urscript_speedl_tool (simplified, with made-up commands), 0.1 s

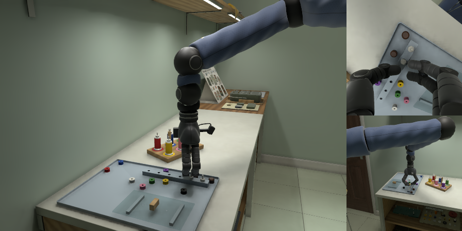R 48 402 779, 1 100 -3, 7 -3 -100, 13, tips 0 -19 159, 15 17 160, -15 17 160. Base. Camera 450, 0 26 97, 100 1 0

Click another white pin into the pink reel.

speedl(in_tool([0.001, 0.003, 0.034, 0.00, 0.00, 0.00]), a=5)
rq_move(233)
set_thumb([0.000, 0.000, 0.000])
set_index([0.000, 0.000, 0.000])
set_middle([0.000, 0.000, 0.000])
set_base([0.000, 0.000, 0.00])
